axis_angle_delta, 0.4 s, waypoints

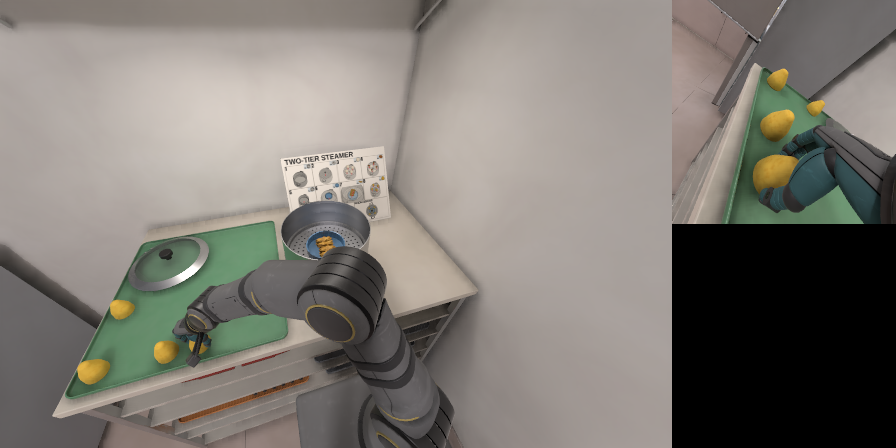R 346 405 26, 0 0 -100, 49 87 0, 37, tips 13 13 105, 18 63 105, 3 62 106. Base. Camera 21 136 618, 73 -21 -65, -27 -96 0

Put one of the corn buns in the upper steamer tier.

position: 0.0 0.0 0.9; gripper: 2.1; thumb: 0.0 0.7 -0.1; index: 0.0 -0.4 0.0; middle: 0.0 -0.3 -0.1
base: 0.0 0.0 0.0
